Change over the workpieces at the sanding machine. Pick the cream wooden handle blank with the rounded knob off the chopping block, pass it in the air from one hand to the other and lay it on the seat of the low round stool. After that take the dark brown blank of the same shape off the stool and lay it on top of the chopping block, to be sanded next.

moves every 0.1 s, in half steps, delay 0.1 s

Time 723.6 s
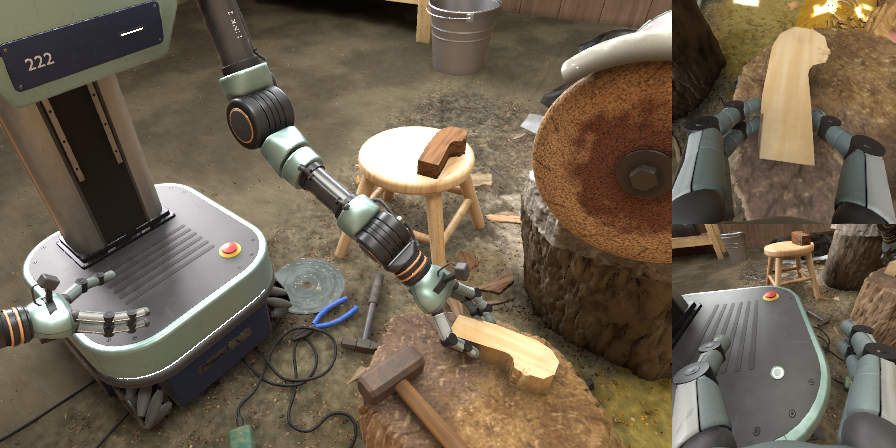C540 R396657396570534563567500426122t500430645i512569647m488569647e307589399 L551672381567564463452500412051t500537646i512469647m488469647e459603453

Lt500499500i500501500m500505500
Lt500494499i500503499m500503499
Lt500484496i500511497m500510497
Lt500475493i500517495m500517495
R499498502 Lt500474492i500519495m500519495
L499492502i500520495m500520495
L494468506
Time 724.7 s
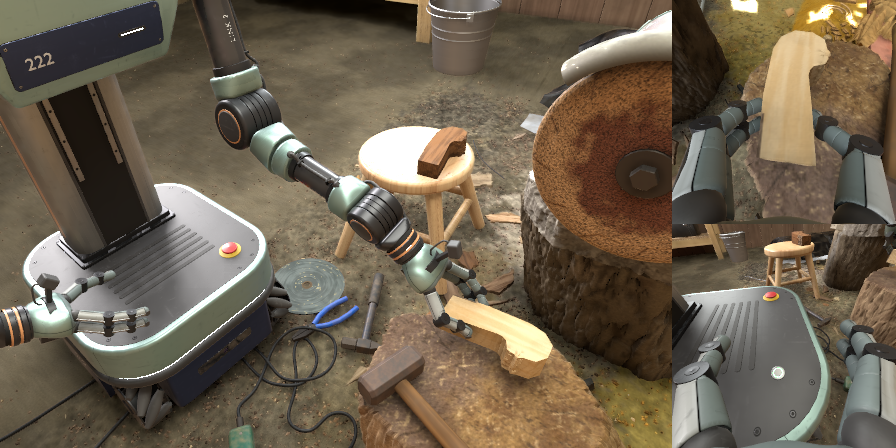C540 R396657396570534563567500426122t500430645i512569647m488569647e307589399 L545661384565564460449500414045t500534645i512471647m488472646e452606459

L421452538498536499500
L417466538498538499500
L418474536497538498500
L414482535498540499500
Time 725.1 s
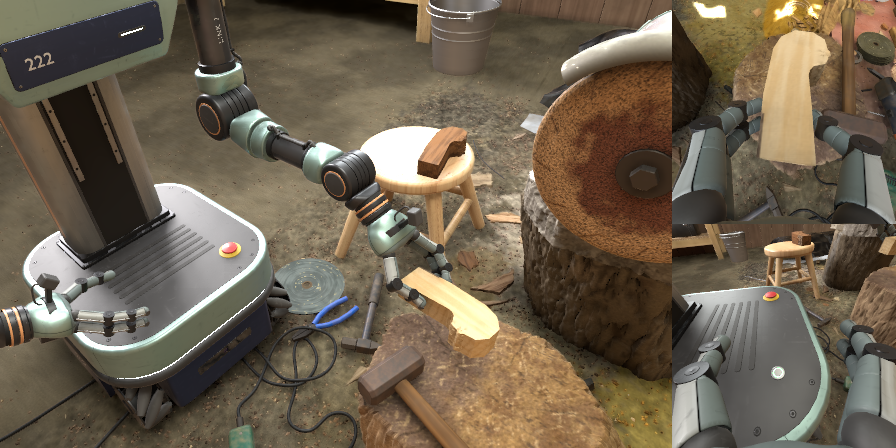C540 R396657396570534563567500426122t500430645i512569647m488569647e307589399 L528652391554564445429499430045t500534645i512472647m488472646e439609474

L414486535498540499500
L416492531497538501500
L416496531499538502500
L416500531500538500500
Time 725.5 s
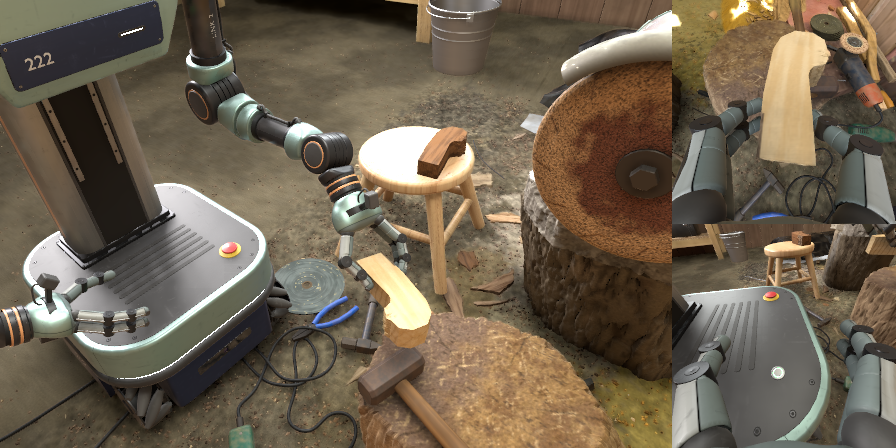C540 R396657396570534563567500426122t500430645i512569647m488569647e307589399 L511650397538564433414499450045t500534645i512472647m488472646e431608489

L415504528500538500500
L415506528500538500500
L414506527500540500500
L414510527500540500500
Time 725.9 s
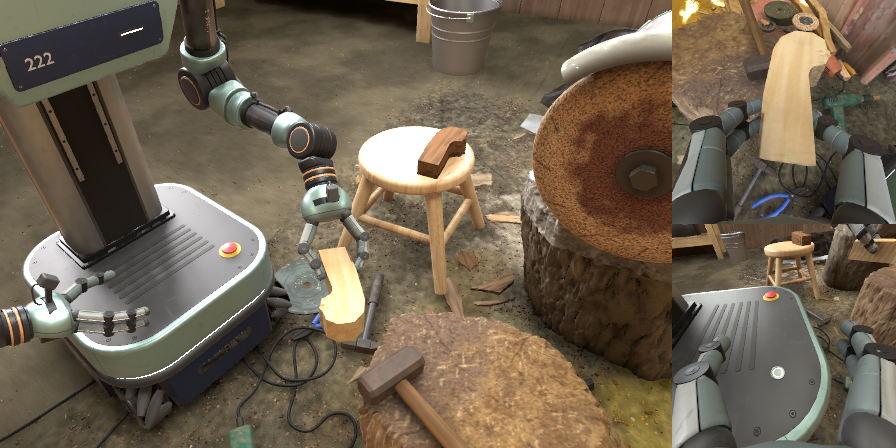C540 R396657396570534563567500426122t500430645i512569647m488569647e307589399 L490651403516564425402499479045t500534645i512472647m488472646e425605500

L414512527499540502500
L416512527499538502500
L414512527499538502500
L414512527497540501500
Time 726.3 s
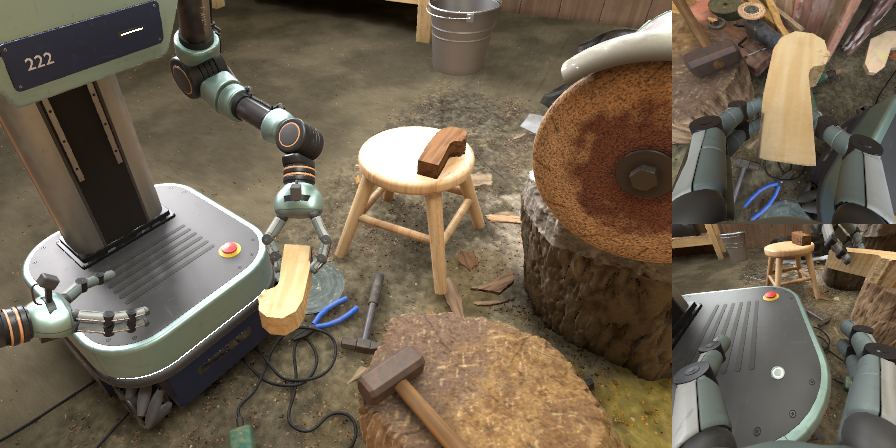C540 R396657396570534563567500426122t500430645i512569647m488569647e307589399 L471653408493564424400499507045t500534645i512472647m488472646e420601507

L416514527497540501500
L417514525497538501500
L417514525496538503500
L419514526495538504500
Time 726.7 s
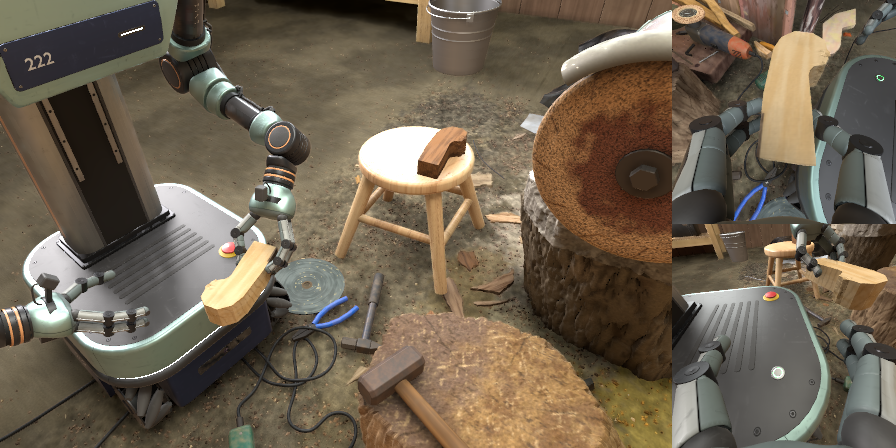C540 R396657396570534563567500426122t500430645i512569647m488569647e307589399 L452656414472563427406499535045t500534645i512471647m488472646e414599509

L421516527494536503500
L426514525494534503500
L436512524495530502500
L448510519496526503500
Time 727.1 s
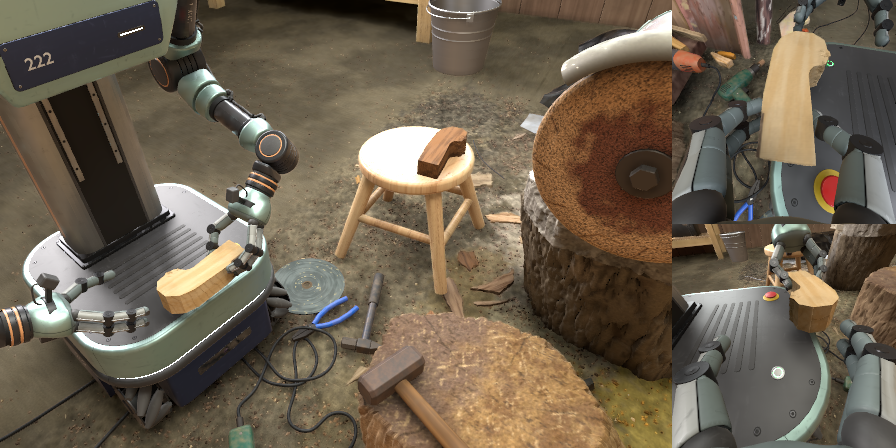C540 R396657396570534563567500426122t500430645i512569647m488569647e307589399 L436660419453559435418499558045t500534645i512471647m488472646e409597507

L456508517496522503500
L476502507
L491500504499504502500
hold
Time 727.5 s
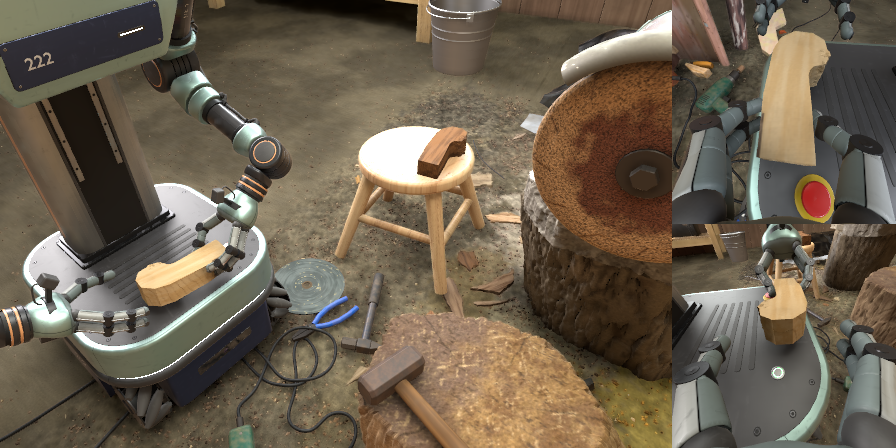C540 R396657396570534563567500426122t500430645i512569647m488569647e307589399 L428661422445557440426500567045t500534645i512471647m488472646e406596506

hold
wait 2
L500512500
L500526500501498498500
L500530500504498497500
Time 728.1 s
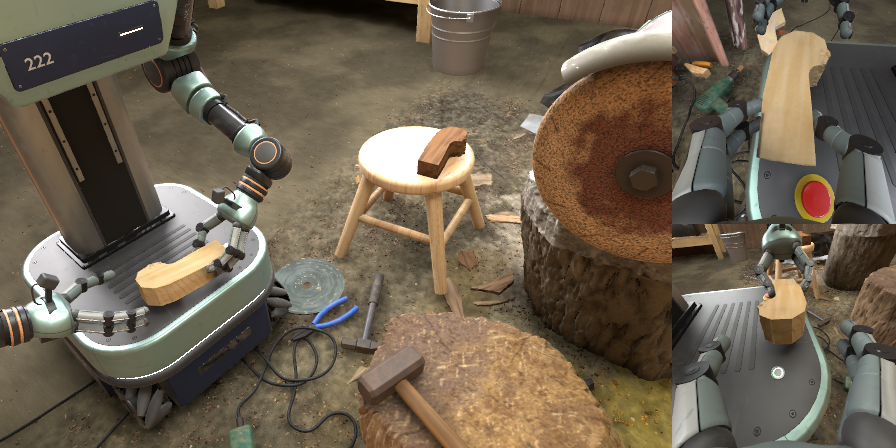C540 R396657396570534563567500426122t500430645i512569647m488569647e307589399 L428662422444557440426500568045t500534645i512471647m488472646e406597505

L499524502504498497500
L499516502501498498500
L500508500
hold
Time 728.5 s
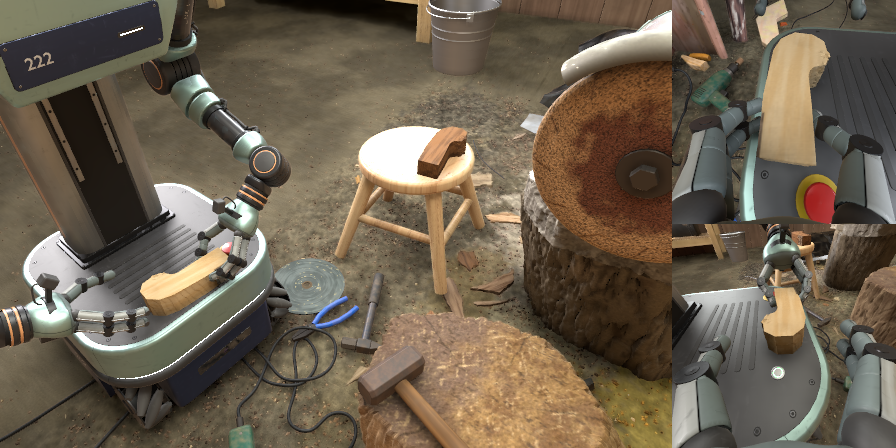C540 R396657396570534563567500426122t500430645i512569647m488569647e307589399 L428667422446559440425500566045t500534645i512472647m488472646e406597504

hold
R511506509t500506500i500496500m500496500 Lt500487498i500510498m500510498
R521514516 Lt500499500i500500501m500501500
R527520522t500505500i500496500m500496500 L500502500t500501500i500498500m500499500
R528522525t500502500i500496500m500496500 L501496503t500502500i500497500m500497500
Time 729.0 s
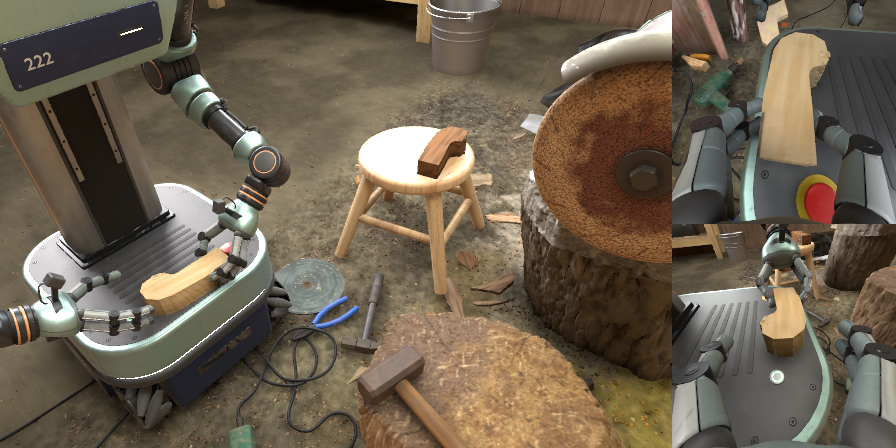C540 R398659398570534563567500426114t500435646i512566647m488566647e309590401 L428667422446559440425500566047t500535645i512471647m488471646e406597504

R530522524497500501500t500502500i500496500m500496500 L509472512501500498500t500503500i500496500m500496500
R527520522i500496500m500496500 L521446521500500500500t500508500i500490500m500490500
R525518521t500502500i500496500m500496500 L522434522502494508500t500515500i500483500m500482500
R522516519500498500500t500503500i500496500m500496500 L522434514505486519500t500518500i500480499m500479500
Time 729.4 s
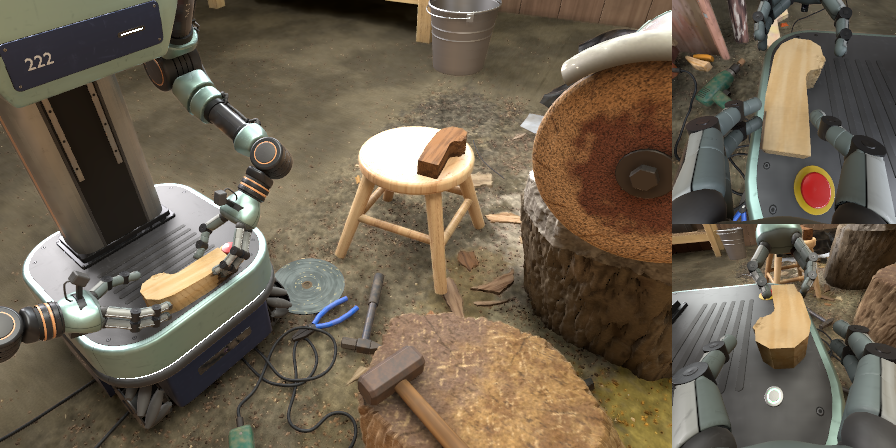C540 R404664403570534563567499426106t500437646i512561647m488561647e317594407 L430662424447560440425500566056t500539645i512466647m488466647e407596508

R518514517t500503500i500496500m500496500 L517448507509480525500t500511500i500485499
R517512514t500503500i500496500m500496500 L514462499509478528500t500505500
R515510511t500503500i500496500m500496500 L512474495508478530500
R511508509t500503500i500496500m500496500 L510478494508478530500m500499500
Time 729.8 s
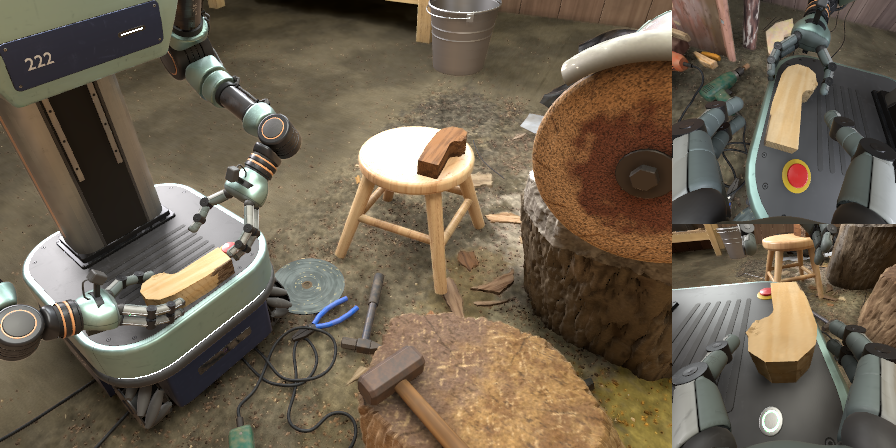C540 R408667407569534564568499427098t500441646i512556647m488556647e322597411 L434651426446554436419484556091t500555646i512447647m488446647e413594517

R506506506t500503500i500496500m500496500 L508480493508476530500
Rt500503500i500496500m500496500 L507482492508476530500
Rt500503500i500496500m500496500 L507486492507478532500
Rt500504500i500496500m500496500 L509488491507478532500
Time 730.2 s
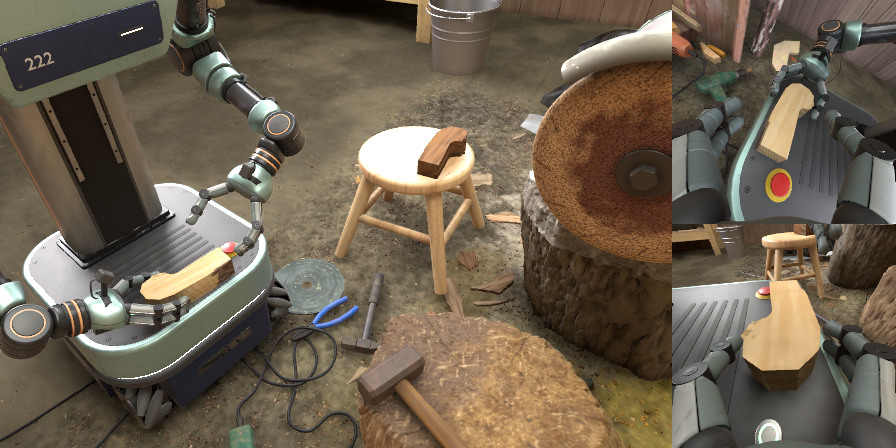C540 R410668408569534564568500427090t500444646i512552647m488552647e324597412 L436646424446546430416462540092t500555646i512446646m488446647e416593520

Rt500504500i500496500m500496500 L509488491507478529500
Rt500504500i500496500m500496500 L508488491508480527500
Rt500503500i500496500m500496500 L505490491508482527500
Rt500503500i500495500m500495500 L507492492506484522500
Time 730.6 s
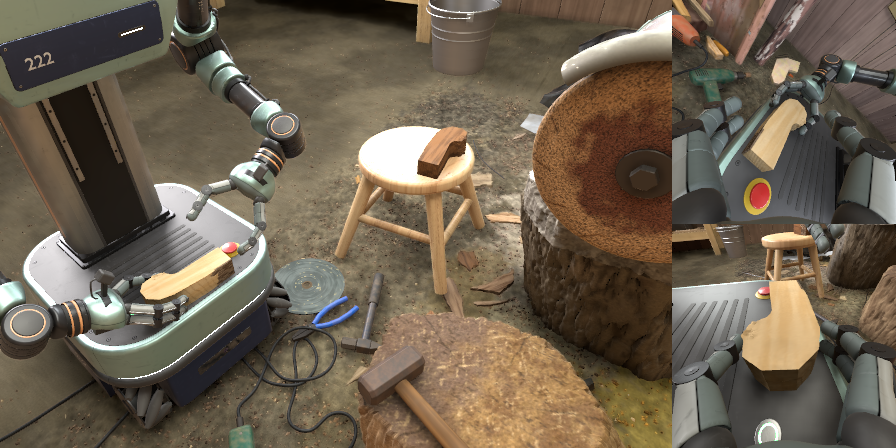C540 R410668408569534564568499427082t500449646i512547647m488547647e324597412 L437643423448538424422442525092t500555646i512446646m488446647e417593521

Rt500504500i500495500m500495500 L505494496504490514500
Rt500504500i500495500m500495500
Rt500504500i500495500m500495500
Rt500499500i500500499m500500499
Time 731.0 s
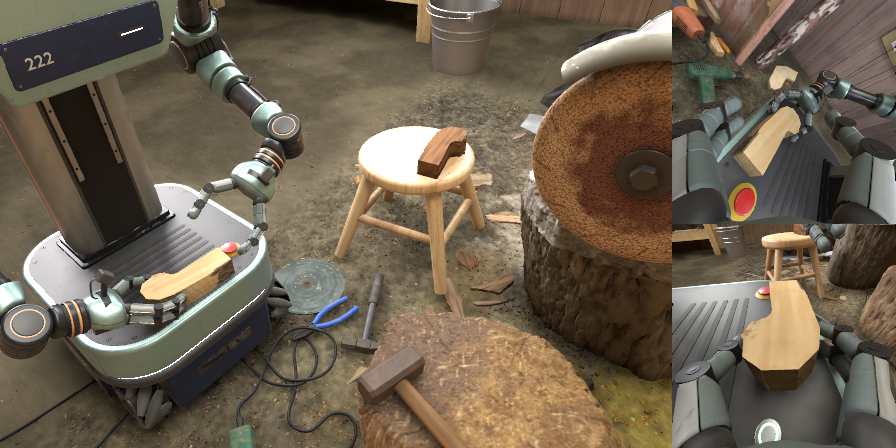C540 R410668408569534564568499427073t500452646i512542647m488542647e324597412 L438642421450535421427433517092t500555646i512446646m488446647e417593521

Rt500509499i500493499m500493499
Rt500520498i500486498m500486498
Rt500527496i500480497m500480497
Ri500480497m500480497
Rt500526495i500476496m500476496
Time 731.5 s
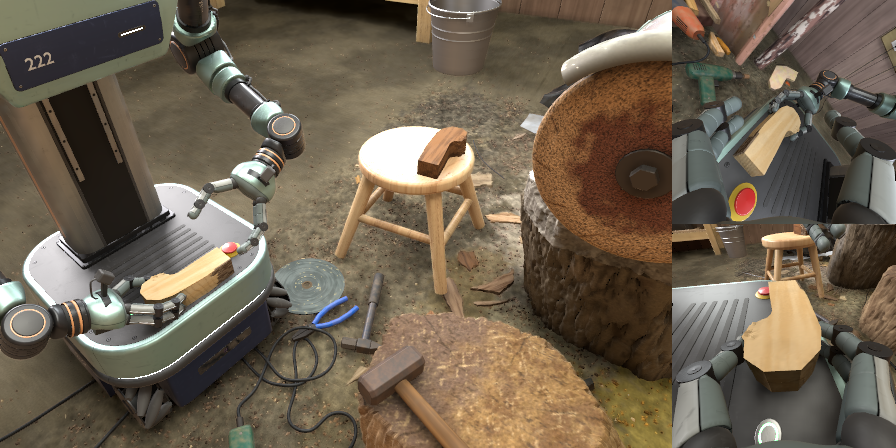C540 R410668408569534564568499427068t500456645i512541646m488541646e324597412 L438642421450535421427434517092t500555646i512446646m488446647e417593521

hold
Rt500525496
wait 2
R500474500
R502450497498500499500
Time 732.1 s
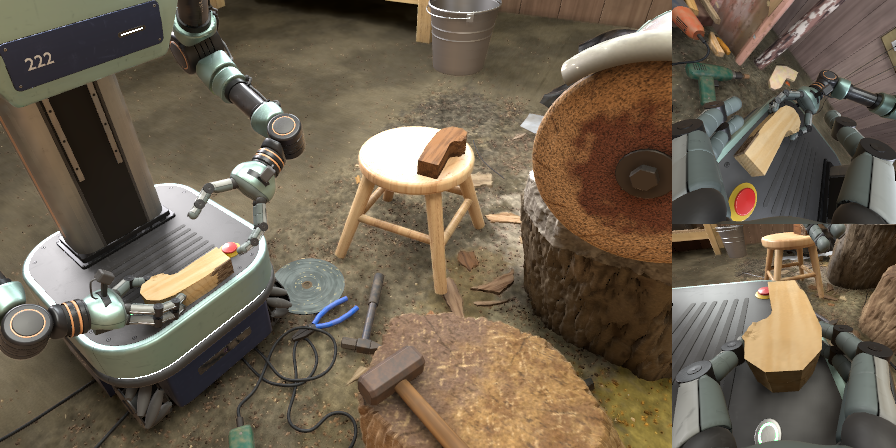C540 R410668408569534564568499427068t500457645i512541646m488541646e324597412 L438642421450535421427434517092t500555646i512446646m488446647e417593521

R505454491489502496500
R509474484479502488500
R512488479474502485500
R516494475470504483500
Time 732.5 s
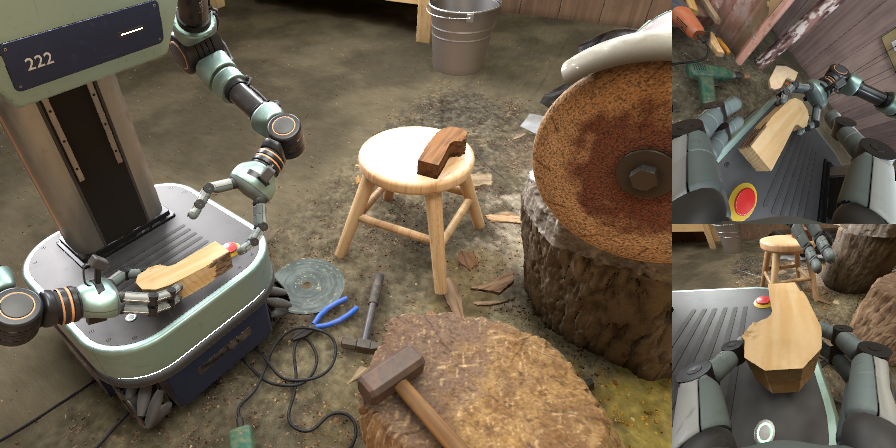C540 R411661406571537560567491426068t500457645i512541646m488541646e320594414 L438642421450535421427434517092t500555646i512446646m488446647e417593521

R516498475469504482500
R518498476469504482500
R520498477470504481500
R520498477470504481500
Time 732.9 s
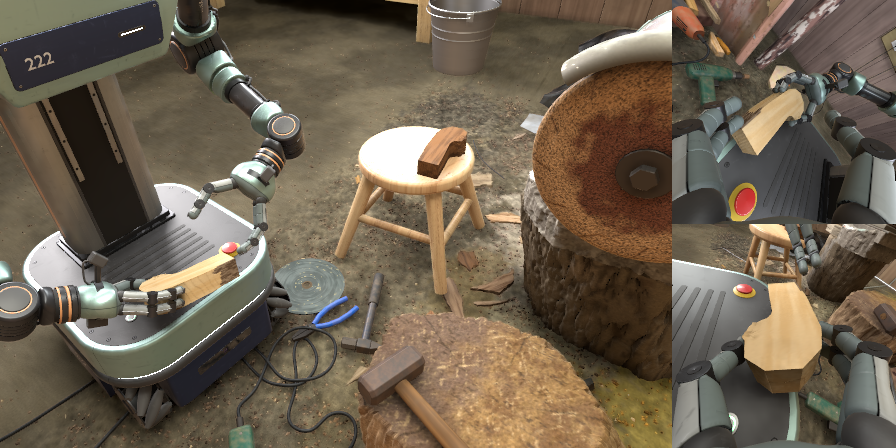C540 R414660401577540550563467430068t500457645i512541646m488541646e319593415 L438642421450535421427434517092t500555646i512446646m488446647e417593521

R522496478470506481500
R525492480470504481500 L500500500500498500500
R526490482470504481500 L501500498501494507500
R526488482471504482500 L503502495503490515500
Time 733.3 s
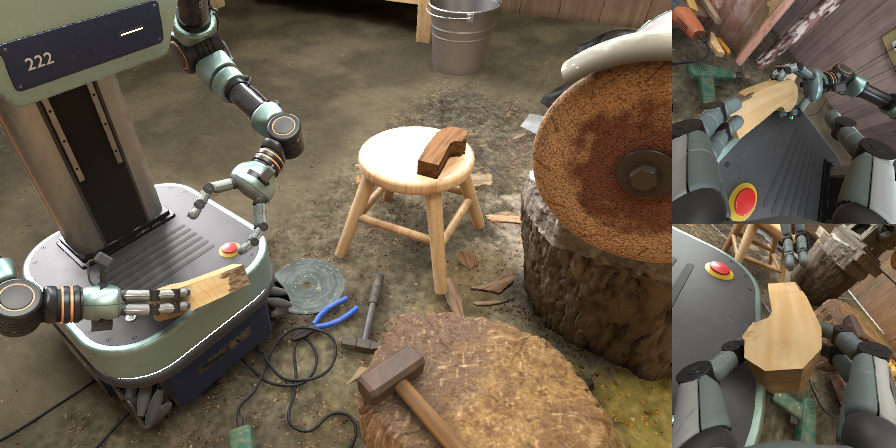C540 R419659396584538538554443438067t500457645i512541646m488541646e320593417 L438642421450535421427434517092t500555646i512446646m488446647e417593521

R528488483470504481500 L507502492506486522500
R529484484471504479500 L507502492507482524500
R530482487471504479500 L508502491508480527500
R530482487471504479500 L508504491507480529500
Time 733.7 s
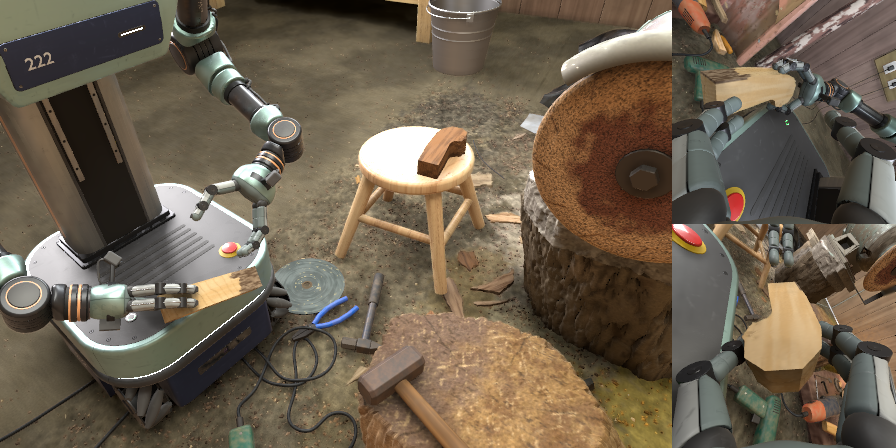C540 R426656392590532528542424452067t500457645i512541646m488541646e323594420 L440643420453531417436424508092t500555646i512446646m488446647e416593521

R529482489472502480500 L508504491506480531500
R528482491473502483500 L508504493507480529500
R524484490477502485500 L508504493507482529500
R520486493482502488500 L508504491506482531500
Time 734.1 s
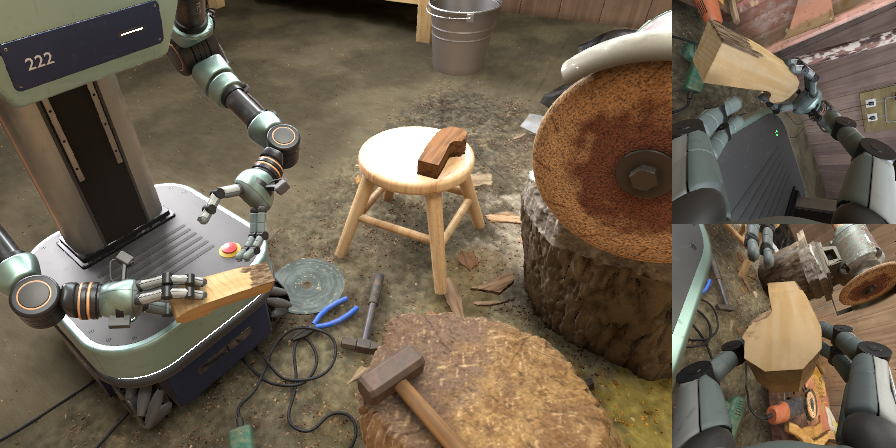C540 R432653390595524520529410468067t500457645i512541646m488541646e328595422 L441644418460525412454411496092t500555646i512446646m488446647e415593520

R511492497491502492500 L509504489506480531500
R503496499 L509502491507480529500
L508504493507480529500
L508504493505480528500
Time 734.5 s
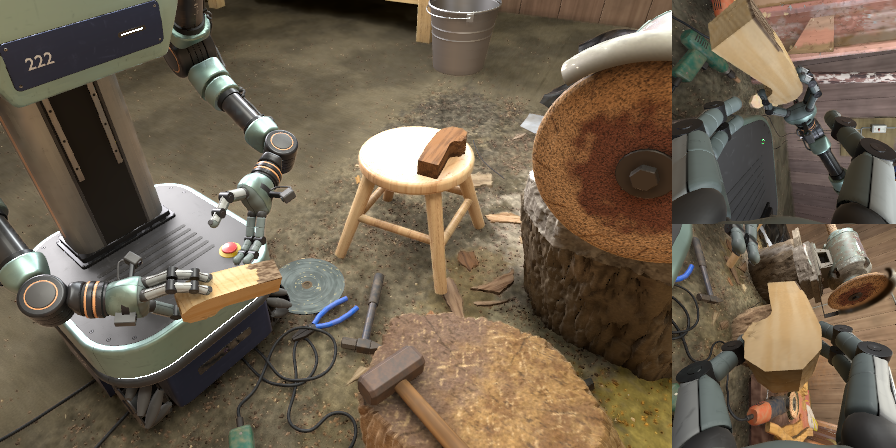C540 R435651389597520517523406476067t500457645i512541646m488541646e330595423 L444644416467520408476404487092t500555646i512446646m488446647e413593518

R500498500 L509504491504480530500
L509504491506480531500
L509504491506480531500
L508504493504480530500
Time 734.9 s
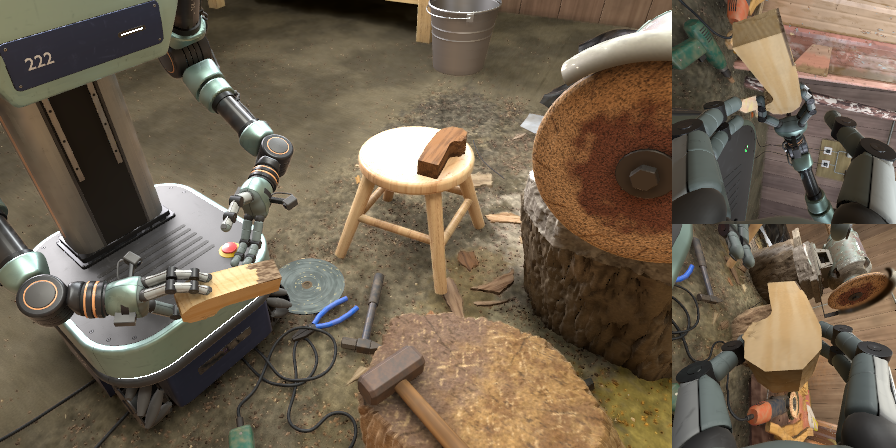C540 R435651389597520517523406476067t500457645i512541646m488541646e330595423 L446645414477518404500402482092t500555646i512446646m488446647e410593517

L508504493502482529500
L508504493503484527500
L508504493502484524500
L505504496503488520500
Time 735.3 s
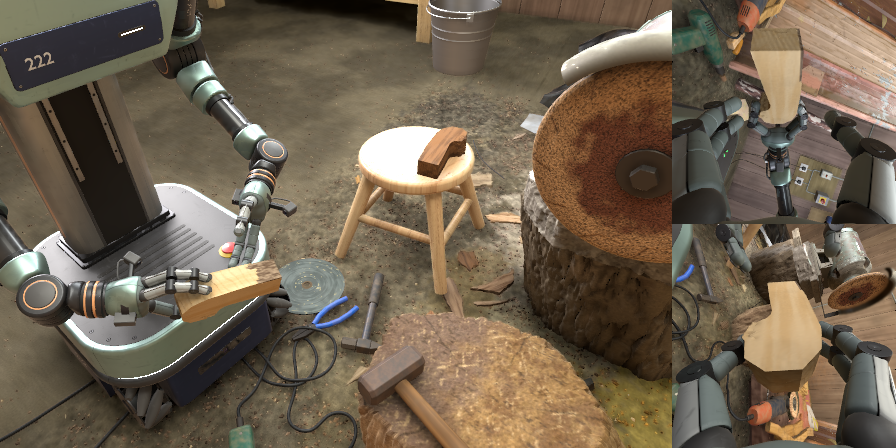C540 R435651389597520517523406476067t500457645i512541646m488541646e330595423 L448646413486516402524405481092t500555646i512446646m488446647e407593515

hold
L501498498501498503500
L500498500
hold
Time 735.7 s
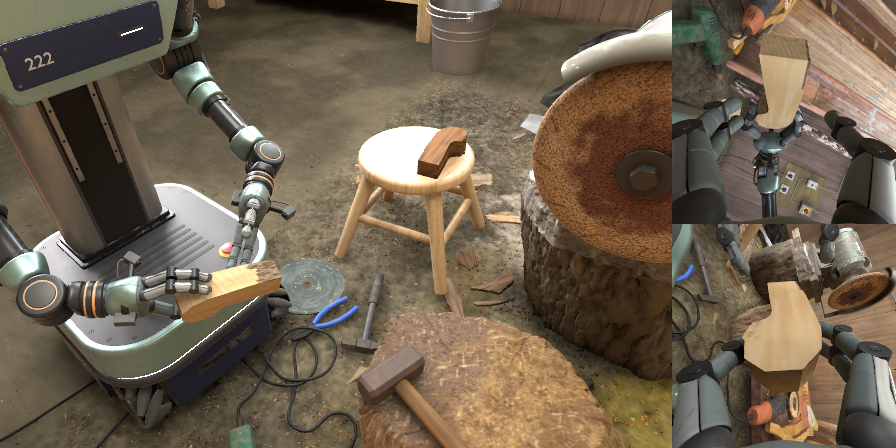C540 R435651389597520517523406476067t500457645i512541646m488541646e330595423 L449647412491516402534408482092t500555646i512446646m488446647e406593514

L500500500
hold
hold
hold
L500500500
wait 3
L505506475t500495500i500506500m500505500
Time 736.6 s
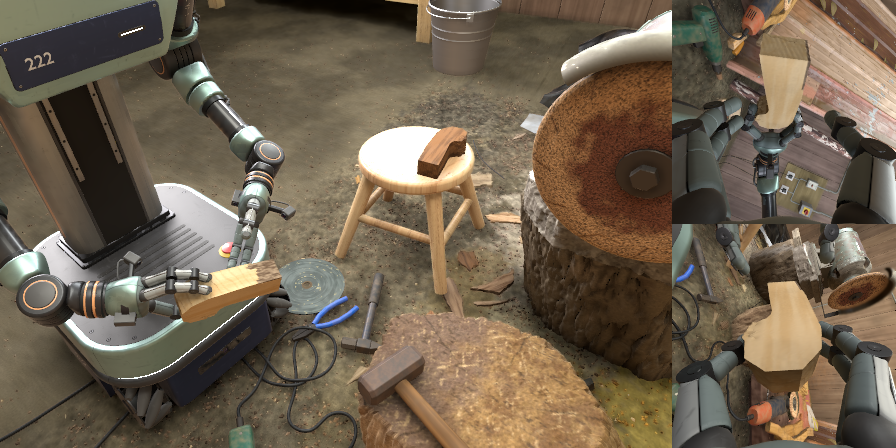C540 R435651389597520517523406476067t500457645i512541646m488541646e330595423 L449647412491516402533408482092t500555646i512446646m488446647e406593514

L508512454
L510512446501500503500m500505500
L508512452t500498500i500506500m500505500
L509510459i500506500m500505500
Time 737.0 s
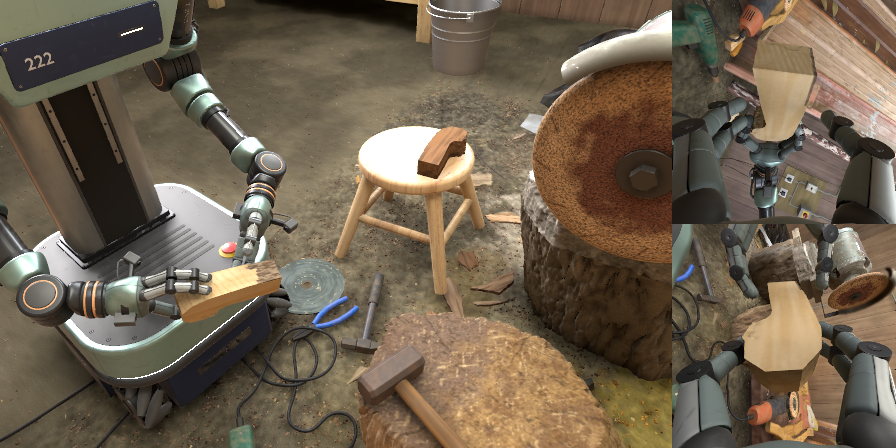C540 R435651389597520517523406476067t500457645i512541646m488541646e330595423 L450649403491516402535408482082t500550646i512452646m488450647e406596506

L506508469t500498500i500505500m500505500
L503504483t500497500i500505500m500505500
L501500494t500496500i500505500m500505500
R500498500498500499500 Lt500496500i500505500m500505500
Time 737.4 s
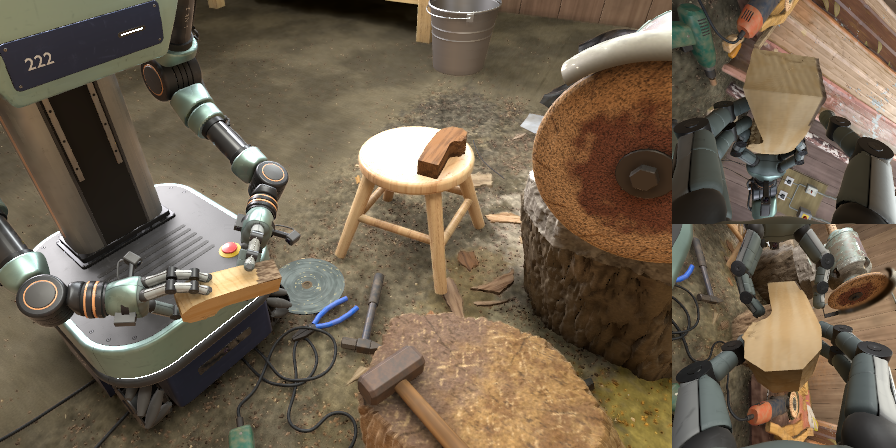C540 R435651389597520517523406476067t500457645i512541646m488541646e330595423 L451651398490516402535408482074t500548646i512458646m488456647e407599500

Lt500496500i500505500m500505500
Lt500496500i500505500m500505500
Lt500496500i500505500m500505500
Lt500495500i500505500m500505500
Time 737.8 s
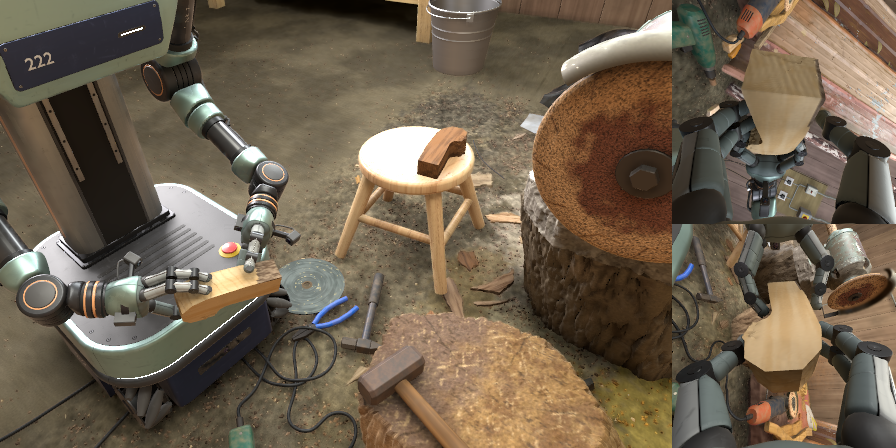C540 R435651389597519517523406476067t500457645i512541646m488541646e330595423 L452651398491516402535408482064t500543646i512464646m488462647e407599500

Lt500495500i500505500m500505500
Lt500495500i500505500m500505500
Lt500495500i500499500m500505500
Lt500495500i500499500m500505500
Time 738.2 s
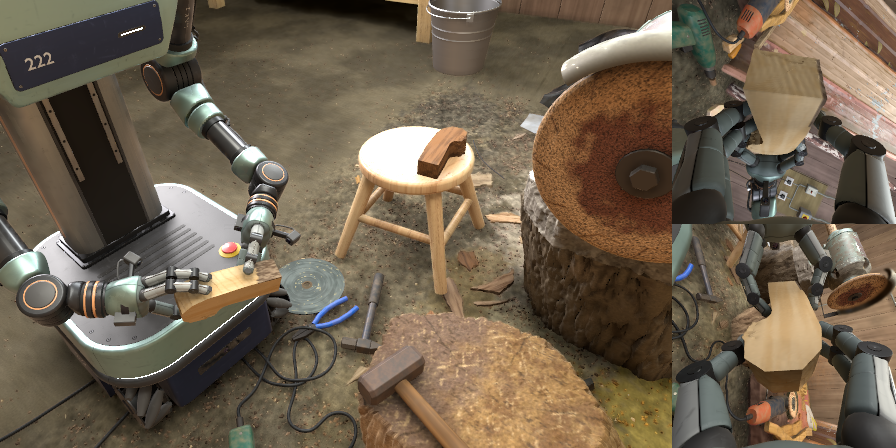C540 R435651389597519517523406476068t500457645i512541646m488541646e330595423 L452651398491516402535408482053t500538646i512468647m488467647e407599500

Lt500495500m500501500
Lt500495500
Lt500499500
Lt500491498i500507499m500509498
Lt500482495i500515497m500517496
Rt500519498i500482498m500482498 Lt500475492i500520495m500522494
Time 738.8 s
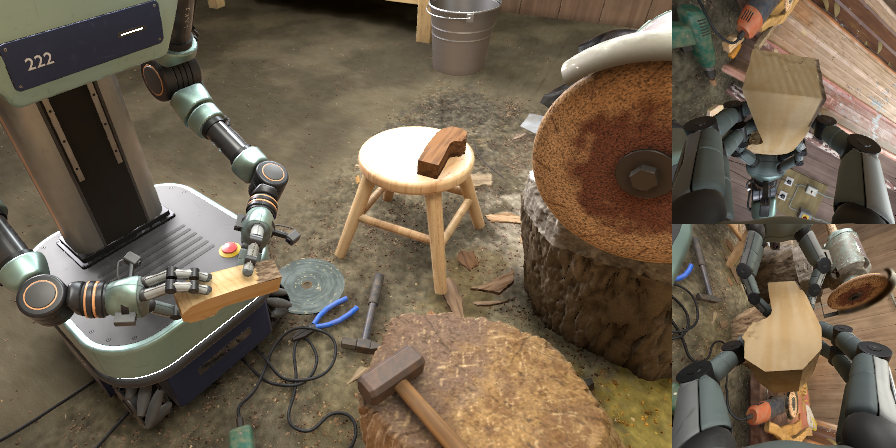C540 R435651389597519517523406476067t500457645i512541646m488541646e330595423 L452651398491516402535408482047t500532645i512468646m488468647e407599500

Rt500506500i500494500m500494500
R498500499t500499500i500501500m500501500 L502500501t500475492i500520495m500522494
R497500498t500498500i500502500m500502500 L503500502
R494498499t500497500i500503500m500503500 L507500504
R477494496t500497500i500504500m500504500 L527500517
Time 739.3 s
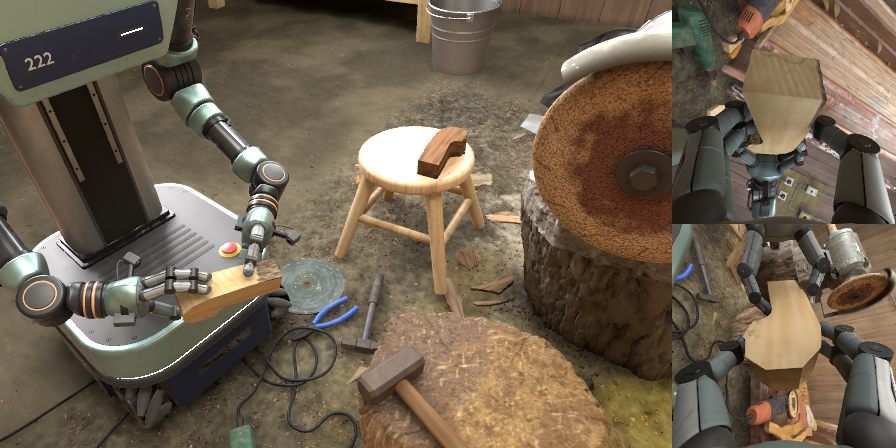C540 R434651389597519517523406476073t500454645i512544647m488544647e329595423 L452651398491516402535408482045t500531645i512469646m488469646e407599500

R460490494t500489500i500512500m500511500 L546504533
R454490492t500486500i500514500m500514500 L552502543503510495500
R454490492t500490500 L549498548507520488500
R458490493 L546494549510524483500
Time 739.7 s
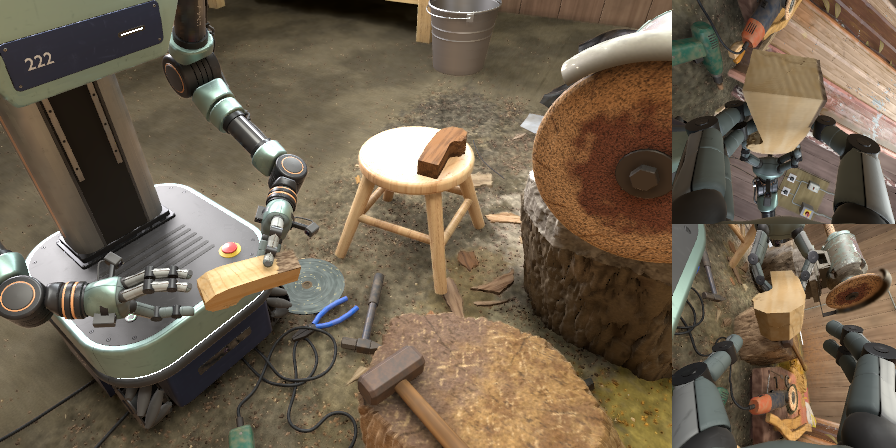C540 R426649387597519517523406477097t500442645i512556647m488555647e322593421 L461651405486518403531407478045t500531645i512469646m488469646e416600507

R463492496 L542494551512528482500
R479496497 L538492551512530482500
L534490549512530482500
L533490548512530482500
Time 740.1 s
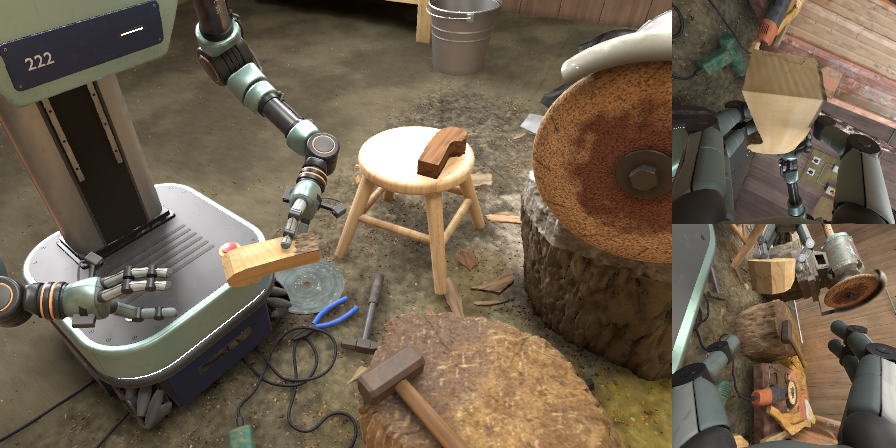C540 R420648386597519517523406476101t500440645i512559647m488559647e315589418 L469651417470530409513407465045t500531645i512469646m488469646e433598517

L533490548512532482500
L529488546512530482500
L529488546512530482500
L529488546515530481500
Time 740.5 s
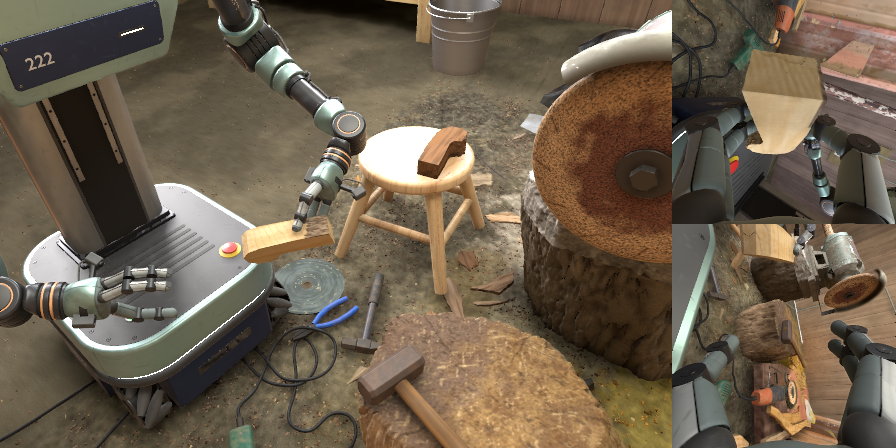C540 R420648386597519517523406476102t500440645i512559647m488559647e315589418 L475649427456543421491411456045t500531645i512469646m488469646e448594524

L528488548515530481500
L528486548515530481500
L528486548515530481500
L528484548517530482500
